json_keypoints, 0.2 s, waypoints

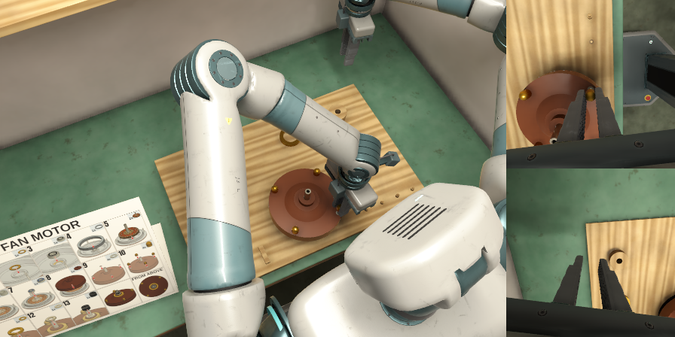R 680 -330 177, 0 0 -100, -98 22 0, 27. L 324 -124 106, 0 0 -100, -100 -7 0, 16. Base. Camera 21 214 1128, 42 -16 -89, -41 -91 -3
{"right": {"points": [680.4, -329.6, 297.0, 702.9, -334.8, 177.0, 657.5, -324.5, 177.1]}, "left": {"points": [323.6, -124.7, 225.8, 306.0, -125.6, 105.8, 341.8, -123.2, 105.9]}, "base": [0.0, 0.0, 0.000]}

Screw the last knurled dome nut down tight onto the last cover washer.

{"right": {"points": [679.9, -329.5, 297.1, 702.4, -334.8, 177.1, 657.1, -324.5, 177.2]}, "left": {"points": [323.1, -124.8, 212.3, 313.4, -125.3, 92.3, 333.8, -123.9, 92.4]}, "base": [0.0, -0.1, 0.000]}
